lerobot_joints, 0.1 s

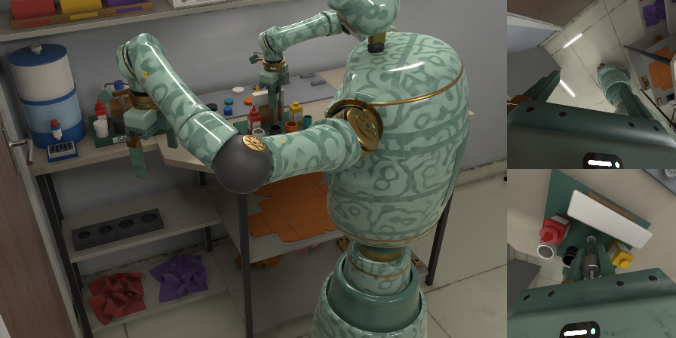R joints 97 60 -94 117 123 -106 -83, 424 -274 117, -2 0 -100, -12 -99 1, 24. L joints 144 70 -113 101 162 -138 84, 412 410 324, 0 0 -100, 0 -100 0, 110. Torso joints 325. Base. Camera -135 1150 889, 34 -76 -56, -92 -39 -3
{"right_j1.pos": 97.4, "right_j2.pos": 60.3, "right_j3.pos": -93.7, "right_j4.pos": 117.2, "right_j5.pos": 122.6, "right_j6.pos": -105.9, "right_j7.pos": -82.7, "right_grip.pos": 22, "left_j1.pos": 144.2, "left_j2.pos": 69.9, "left_j3.pos": -112.8, "left_j4.pos": 100.8, "left_j5.pos": 162.2, "left_j6.pos": -138.5, "left_j7.pos": 83.8, "left_grip.pos": 100, "t1.pos": 325.4, "forward.pos": 0.0, "left.pos": 0.0, "turn_left.pos": 0.0}

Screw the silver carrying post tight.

{"right_j1.pos": 100.2, "right_j2.pos": 59.6, "right_j3.pos": -97.6, "right_j4.pos": 117.5, "right_j5.pos": 121.9, "right_j6.pos": -104.3, "right_j7.pos": -54.0, "right_grip.pos": 0, "left_j1.pos": 144.2, "left_j2.pos": 69.9, "left_j3.pos": -112.8, "left_j4.pos": 100.7, "left_j5.pos": 162.2, "left_j6.pos": -138.5, "left_j7.pos": 83.7, "left_grip.pos": 100, "t1.pos": 325.2, "forward.pos": 0.0, "left.pos": 0.1, "turn_left.pos": 0.0}
